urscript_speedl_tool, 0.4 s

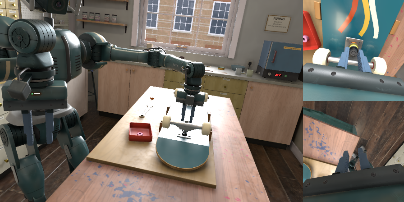R -214 254 431, 0 100 0, -93 0 -37, 26. L 186 365 875, 0 100 1, 97 0 -25, 23. Base. Camera 492, 3 32 95, 100 -10 0

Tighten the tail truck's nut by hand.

speedl(in_tool([0.000, 0.000, 0.000, 0.00, 0.00, 0.00]), a=5) # right
rq_move(196) # right
speedl(in_tool([0.001, 0.000, 0.001, 0.00, 0.02, -2.02]), a=5) # left
rq_move(202) # left
set_base([0.000, 0.000, 0.000])
